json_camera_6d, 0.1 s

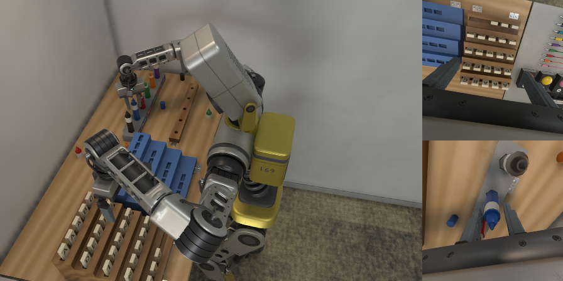R -332 -153 1539, 0 67 74, -91 30 -28, 37. L -238 152 936, 0 67 74, -26 72 -65, 110. Base. Camera 1159, 0 -67 -74
{"right": {"position": [-0.332, -0.153, 1.539], "rotation": [0.411, 0.678, -0.609, -0.912, 0.305, -0.275], "gripper": 0.037}, "left": {"position": [-0.238, 0.152, 0.936], "rotation": [0.966, 0.193, -0.173, -0.259, 0.718, -0.646], "gripper": 0.110}, "base": [0.000, 0.000, 0.000]}

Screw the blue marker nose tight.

{"right": {"position": [-0.333, -0.153, 1.539], "rotation": [0.731, 0.508, -0.456, -0.682, 0.543, -0.490], "gripper": 0.019}, "left": {"position": [-0.238, 0.152, 0.936], "rotation": [0.966, 0.193, -0.172, -0.259, 0.718, -0.646], "gripper": 0.110}, "base": [0.000, 0.000, 0.000]}
